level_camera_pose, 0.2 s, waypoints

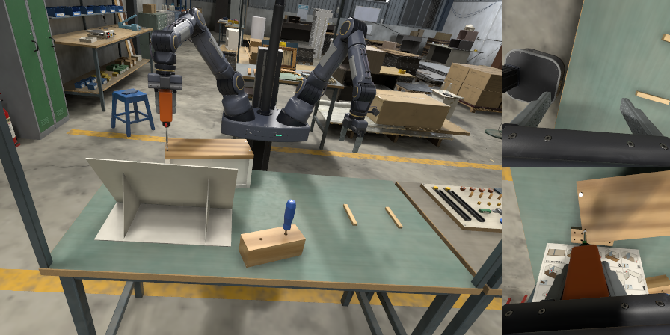R -263 359 985, 4 98 -20, 98 1 21, 42. L 476 481 1135, 0 100 0, 22 0 -97, 104. Base. Camera 682, 5 49 87, 99 -11 0
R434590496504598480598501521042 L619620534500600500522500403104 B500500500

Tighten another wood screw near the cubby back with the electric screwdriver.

R434593496505598480598500521032
